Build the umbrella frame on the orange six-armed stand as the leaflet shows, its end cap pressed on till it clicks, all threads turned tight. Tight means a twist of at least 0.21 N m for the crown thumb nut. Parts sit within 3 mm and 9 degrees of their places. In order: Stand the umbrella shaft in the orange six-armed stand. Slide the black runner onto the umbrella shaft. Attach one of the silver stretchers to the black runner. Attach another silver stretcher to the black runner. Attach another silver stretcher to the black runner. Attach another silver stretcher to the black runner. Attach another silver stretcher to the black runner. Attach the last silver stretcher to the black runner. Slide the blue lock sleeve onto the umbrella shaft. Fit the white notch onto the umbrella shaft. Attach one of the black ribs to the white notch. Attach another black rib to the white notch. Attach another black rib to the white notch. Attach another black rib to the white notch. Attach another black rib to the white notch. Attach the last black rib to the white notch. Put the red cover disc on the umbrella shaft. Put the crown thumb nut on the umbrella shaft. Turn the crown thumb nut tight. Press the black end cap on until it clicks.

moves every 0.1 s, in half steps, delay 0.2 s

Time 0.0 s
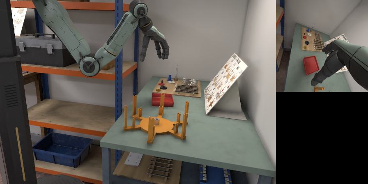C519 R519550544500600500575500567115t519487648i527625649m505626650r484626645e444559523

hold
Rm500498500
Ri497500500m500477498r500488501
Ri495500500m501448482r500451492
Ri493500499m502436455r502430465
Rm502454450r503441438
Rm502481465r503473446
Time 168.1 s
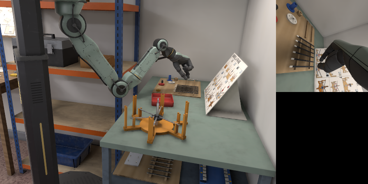C519 R579587595545585475565488575000t519543648i522569650m508553590r487549580e477594558

R542520615504472500500
R538518617504474500500
R534516615504476500500
R529516611504478500500
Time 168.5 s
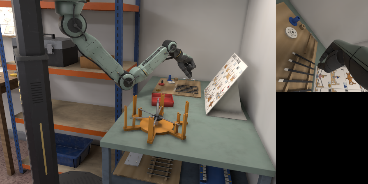C519 R589591621548587486548488587000t519543648i522569650m508553590r487549580e486584567

R523516607504482498500
R517516601502486498500
R511516592502488498500
R506518574502492496500
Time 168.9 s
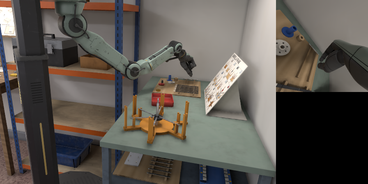C519 R595594643549587493536488593000t519543648i522569650m508553590r487549580e491574575

R502524554502494496500
R501528530
R500526512
R500516502
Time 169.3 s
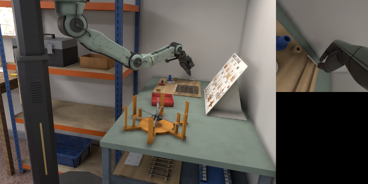C519 R597599661550586496529488595000t519543648i522569650m508553590r487549580e494563584

hold
hold
hold
hold
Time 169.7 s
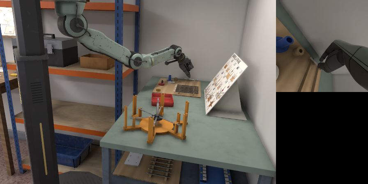C519 R597602662551586497529487595000t519543648i522569650m508553590r487549580e493563584

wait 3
R502514500
R504528500
R504532500
R502526500
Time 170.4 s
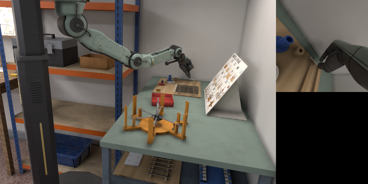C519 R597604662551586497529487595000t519543648i522569650m508553590r487549580e494563584

R498514500
R498504500
hold
hold
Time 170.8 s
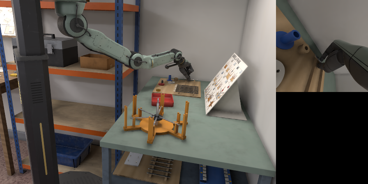C519 R597609662551586497529487595000t519543648i522569650m508553590r487549580e493563584

Rt500501500
Rt500505500i500497500
hold
Rt500505500i500496500
Rt501503499i501497499m500500499
Rt501508497i501492497m500500496r500500497
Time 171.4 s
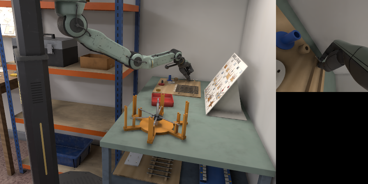C519 R597609662551586497529487595000t519546649i522569650m508552590r487549580e493563584

Rt502512495i502488495r500500496
Ri502489496m500500496
Rt502512496i502489496m500500496r500500497
Rm500500496r500500497
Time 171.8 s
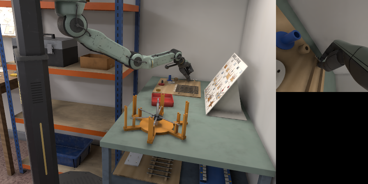C519 R597609662551586497529487595000t519547648i522567650m508553586r487549576e493563584

R500498498m500500496r500500497
R500494500m500500496r500501497
R500488500m500500496r500501497
R500480500
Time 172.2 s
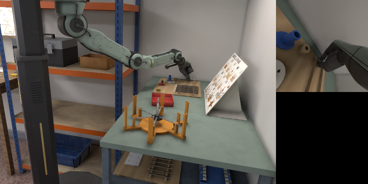C519 R597608662551586497529487595000t519547648i522567650m508553582r487549573e493563584

R500474500m500501497r500501497
R500472500
R500474500
R500480500r500501498
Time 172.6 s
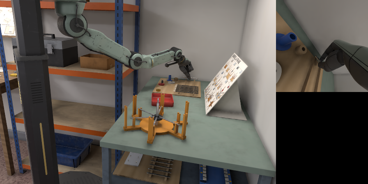C519 R597605662551586497529487595000t519547648i522567650m508553578r487550570e494563584

R500486500
hold
hold
hold
